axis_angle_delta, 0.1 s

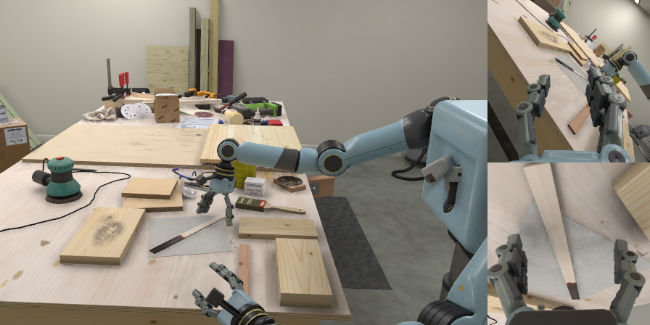R 698 -254 16, 16 18 -97, -73 68 0, 104. L 673 254 131, 58 -82 -2, -62 -45 65, 50. Camera 605 1017 660, 1 -94 -33, -100 -2 3

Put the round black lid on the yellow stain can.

right position: -0.1 -0.1 2.0; rotation: 0.14 -0.67 0.73 0.7
left position: 0.0 0.0 0.0
